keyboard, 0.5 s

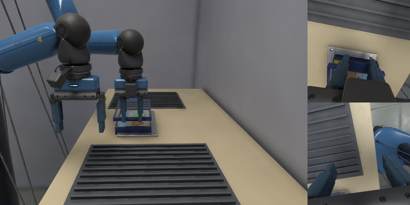R -176 224 540, 0 100 0, -100 0 -4, 91. L -64 254 688, 0 100 0, -100 0 -4, 39. Base. Camera 317, 0 29 96, 100 -1 0

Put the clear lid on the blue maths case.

L> d2 f13 x10
